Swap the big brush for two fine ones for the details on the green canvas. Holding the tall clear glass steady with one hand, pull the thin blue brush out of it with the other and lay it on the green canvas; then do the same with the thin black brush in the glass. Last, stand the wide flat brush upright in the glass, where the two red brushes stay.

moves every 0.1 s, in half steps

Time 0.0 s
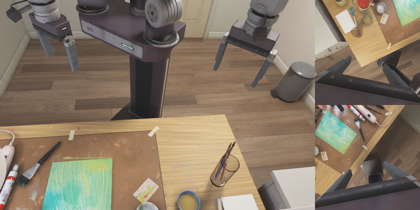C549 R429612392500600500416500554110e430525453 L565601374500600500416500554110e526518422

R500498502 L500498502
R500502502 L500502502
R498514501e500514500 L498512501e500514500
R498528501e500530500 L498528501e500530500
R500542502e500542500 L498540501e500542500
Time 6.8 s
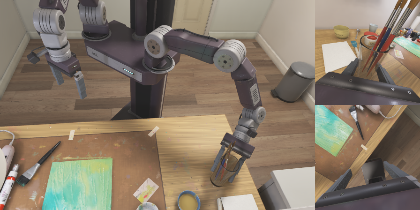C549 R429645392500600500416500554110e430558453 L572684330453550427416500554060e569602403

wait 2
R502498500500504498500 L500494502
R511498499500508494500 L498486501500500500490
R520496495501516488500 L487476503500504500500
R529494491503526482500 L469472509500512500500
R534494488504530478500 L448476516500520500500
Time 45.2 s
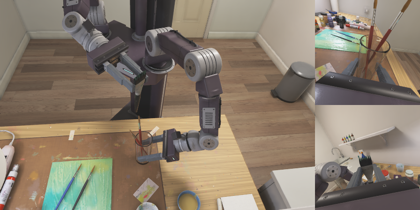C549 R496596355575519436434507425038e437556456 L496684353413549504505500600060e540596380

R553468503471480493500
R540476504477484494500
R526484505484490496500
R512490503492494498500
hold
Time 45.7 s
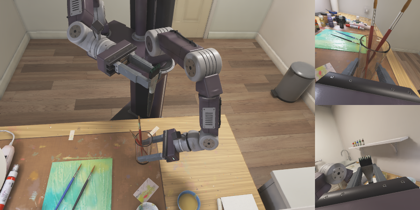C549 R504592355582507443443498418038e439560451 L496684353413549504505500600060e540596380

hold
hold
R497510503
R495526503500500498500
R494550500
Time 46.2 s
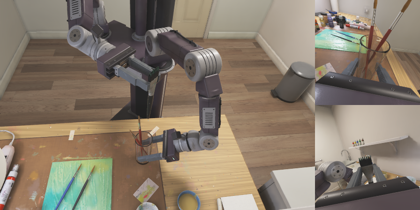C549 R504596355582506443443498418038e439561449 L496684353413549504505500600060e540596380

R494572500500500498500
R493586502
R495592503500500498500
R497586503
R497578503
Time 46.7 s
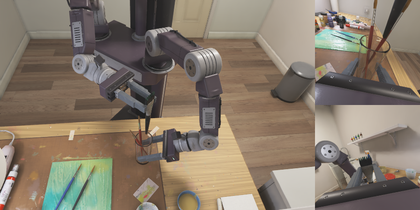C549 R503619354582505443443499418038e440570440 L496684353413550504505500600060e540596380

R497568503
R499562504
R499560504
R499562504
R499562504
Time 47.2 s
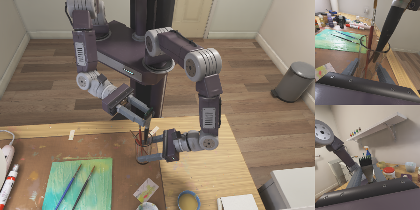C549 R502636354582505443443499418038e441581432 L496684353413550504505500600060e540596380

R497560503
R497558503
R497554503
R499546504
R500536502
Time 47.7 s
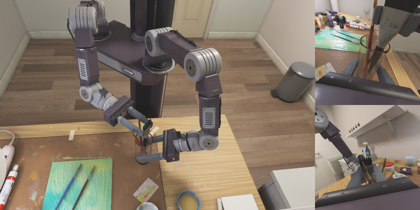C549 R502651354582505443443499418038e441592426 L496684353413550504505500600060e540596380

R500524502
R499514504500502500510
R499506504
hold
hold
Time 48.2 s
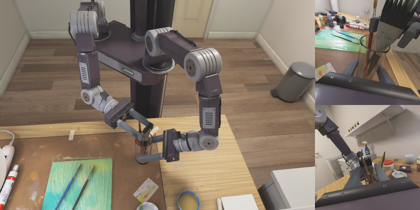C549 R502654354582505442442499418048e442595425 L496684353413550504505500600060e540596380

R497498503
R492498506
R487498511
R474498520
R462496527500498500500
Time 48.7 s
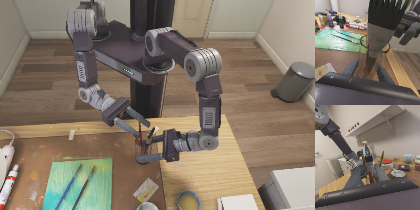C549 R498654357582505442442499418048e440594426 L496684353413549504505500600060e540596380

R450490535501496504500
R443484537504492509500
R443472537509488515500
R446466532512484518500
R459470525511486515500
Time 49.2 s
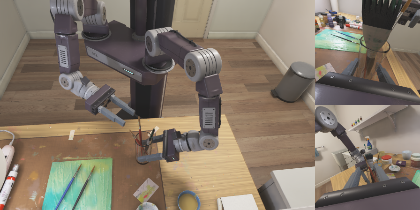C549 R484648366585518451450499413048e429582430 L496684353413550504505500600060e540596380

R471480515507490512500
R485488509
hold
hold
hold
L500490502
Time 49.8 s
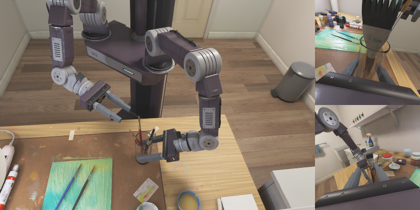C549 R481647367586523454453499412048e426578433 L496684353413549504505500600060e540596380

L502482500500498498500
L517474498500492500500
L537472493500486500500
L557480486500478500500
L571490479500472500500
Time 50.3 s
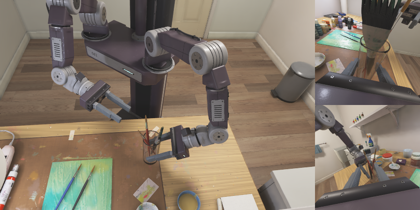C549 R481647367586523454453499412048e426578433 L505679350414550493492500600060e544592384

L583496476500466502500
L589496473500464500500
L594496472498462500500
L594496472499462498500
L596496473500462498500
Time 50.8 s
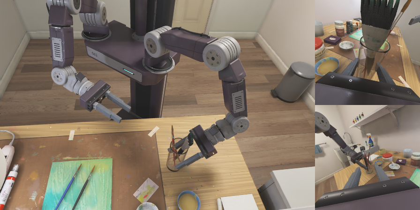C549 R482647367586523454453499412048e426578433 L527679343420550467462500593060e556593393

L596496473500460500500
L596496473498460500500
L595496475498462500500
L593496476500464500500
L586496477500466500500
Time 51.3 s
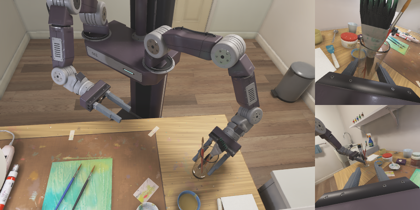C549 R482647367586523454453499412048e426578433 L555679335437550440431500572060e564595400

L575498480500470498500
L566500484500474498500
L553504487498478500500
L544508489498482500500
L529510493500488500500
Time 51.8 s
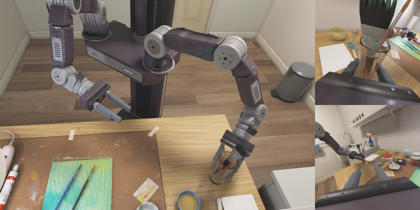C549 R482647367586523454453499412048e426578433 L570681330451550428417500556060e568599403

L515512498500492498500
L506510500
L501506502
L499502504
L498502501500500500519
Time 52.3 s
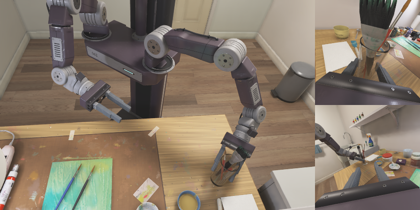C549 R482647367586523454453499412048e426578433 L572683330453551427416500554060e568601403

L498500501
hold
hold
L499498504500500500512
L505496512
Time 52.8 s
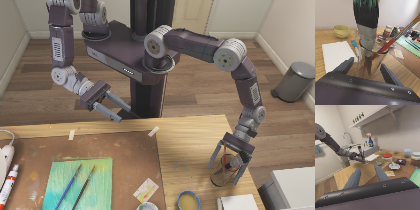C549 R482647367586523454453499412048e426578433 L572684330453551427416500554091e568601403

L514492526
L527486546
L539478564
L542460571
L539446566
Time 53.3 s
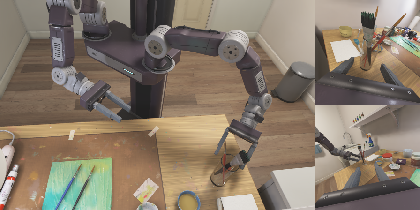C549 R482647367586523454453499412048e426578433 L581677344454550427416500554091e572597412

L529450549
L519464532
L509480515
hold
L498498501
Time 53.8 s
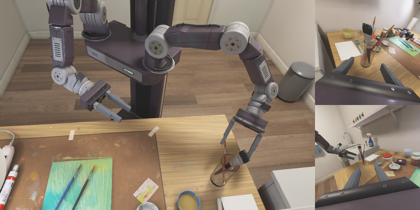C549 R482647367586523454453499412048e426578433 L585671350453551427416500554091e573593417

hold
hold
hold
hold
hold
